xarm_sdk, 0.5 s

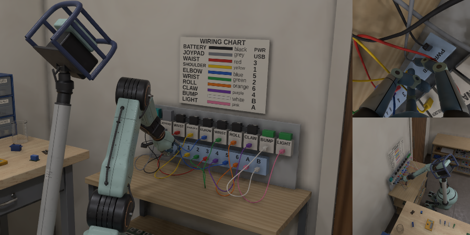R 600 164 84, 73 -1 -69, 69 -1 73, 25, tips 0 28 102, 15 8 147, -14 8 147. Base. Camera -942 -800 652, 83 51 -22, 53 -85 1
arm.set_servo_cartesian([600.2, 164.2, 83.5, 133.4, 0.0, 89.3])
arm.set_gripper_position(150)
arm.move_thumb(0.0, 28.0, 102.1)
arm.move_index(14.9, 8.4, 146.7)
arm.move_middle(-14.4, 8.1, 146.5)
base.move(0.0, 0.0, 0.0)

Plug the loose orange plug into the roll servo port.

arm.set_servo_cartesian([603.9, 164.3, 78.5, 133.3, 0.1, 89.3])
arm.set_gripper_position(152)
arm.move_thumb(0.0, 27.9, 102.2)
arm.move_index(15.5, 8.5, 146.7)
arm.move_middle(-14.9, 7.7, 146.4)
base.move(0.1, 0.0, 0.0)
